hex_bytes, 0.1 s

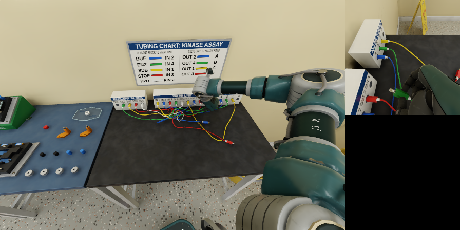R 190 486 557, -18 80 57, 93 33 -17, 0, tips 17 36 105, 18 57 109, 7 45 63, -10 43 56, -22 42 51. Base. Head -24 46. Camera 597, 0 72 69, 100 0 0

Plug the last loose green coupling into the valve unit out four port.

7F284183B80C7A17CCFFF800800800800800800800800800800800800800800800800800800800800
